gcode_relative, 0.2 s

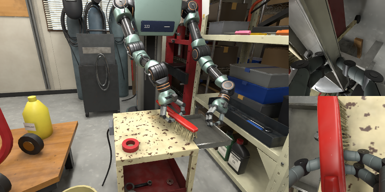R 640 -50 45, 29 31 -90, 26 -94 -24, 27, tips 0 -30 130, 12 16 130, -12 11 129. L 612 167 -22, 46 -61 -65, 22 78 -58, 0, tips 0 7 144, 12 -9 146, -12 -10 146. Camera 1232 -324 412, -91 20 -37, 21 98 1

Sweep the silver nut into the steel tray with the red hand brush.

T1 G91 G1 X-0.2 Y-1.4 Z-0.1 A0.0 B0.0 C0.0 S12.2
